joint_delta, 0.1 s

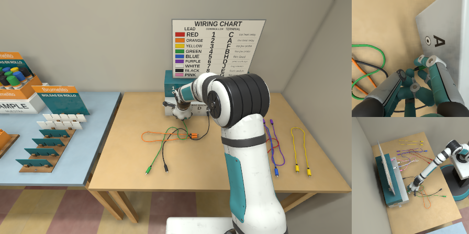R joints -15 35 95 -9 32 95, 692 151 875, 32 0 -95, 29 -95 10, 24, tips 0 24 109, 25 -8 147, 15 21 147, 4 -8 126, 23 9 80. Torso joints 608. Base. Head 0 45. Camera 24 188 1557, 71 0 -71, 0 -100 0

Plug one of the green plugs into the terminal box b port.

R500500500500500500505t500504491i494502500m497494500r507493489l497498512
